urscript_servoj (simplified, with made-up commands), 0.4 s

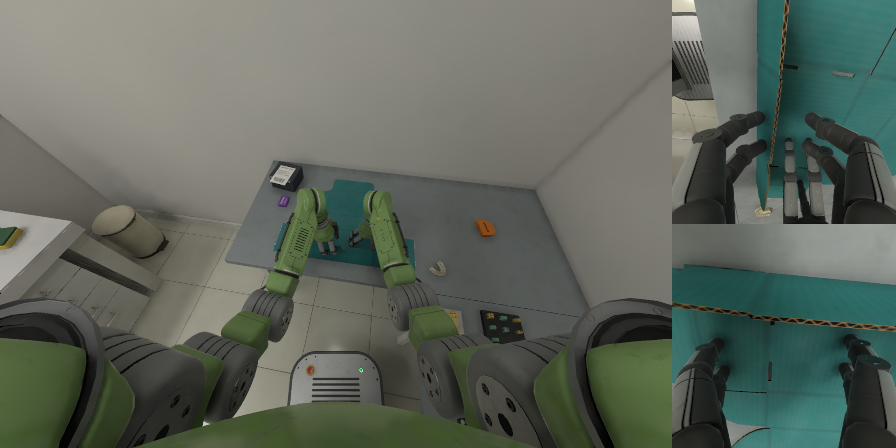R joints -8 11 26 59 140 119 61, 548 -129 15, 0 0 -100, 4 100 0, 126, tips 18 -74 147, 18 74 147, -18 75 146, -18 -75 146. L joints -16 10 22 74 147 126 -28, 524 17 62, 2 -21 -98, 100 -4 3, 44, tips 18 31 147, 18 -29 147, -18 -27 146, -18 30 147. Torso joints 759. Base. Head 0 55. Camera 105 -1 794, 57 0 -82, 0 -100 0
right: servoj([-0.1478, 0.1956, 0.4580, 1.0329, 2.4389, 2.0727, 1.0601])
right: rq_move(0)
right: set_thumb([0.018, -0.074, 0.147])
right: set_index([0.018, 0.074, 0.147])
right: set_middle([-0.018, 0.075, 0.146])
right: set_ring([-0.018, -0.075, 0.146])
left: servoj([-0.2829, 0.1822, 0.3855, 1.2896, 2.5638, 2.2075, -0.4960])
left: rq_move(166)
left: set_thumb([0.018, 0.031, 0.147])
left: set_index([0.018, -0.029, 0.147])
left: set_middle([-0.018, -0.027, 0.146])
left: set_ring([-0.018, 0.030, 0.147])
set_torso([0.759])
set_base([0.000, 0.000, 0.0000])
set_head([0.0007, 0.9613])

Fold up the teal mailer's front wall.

right: servoj([-0.1518, 0.1954, 0.4524, 1.0297, 2.4393, 2.0660, 1.0645])
right: rq_move(17)
right: set_thumb([0.019, -0.072, 0.148])
right: set_index([0.018, 0.072, 0.148])
right: set_middle([-0.018, 0.074, 0.147])
right: set_ring([-0.018, -0.072, 0.147])
left: servoj([-0.2839, 0.1541, 0.3971, 1.3148, 2.5572, 2.2215, -0.4988])
left: rq_move(183)
left: set_thumb([0.018, 0.026, 0.147])
left: set_index([0.018, -0.024, 0.147])
left: set_middle([-0.018, -0.027, 0.147])
left: set_ring([-0.018, 0.025, 0.147])
set_base([0.000, 0.000, 0.0001])
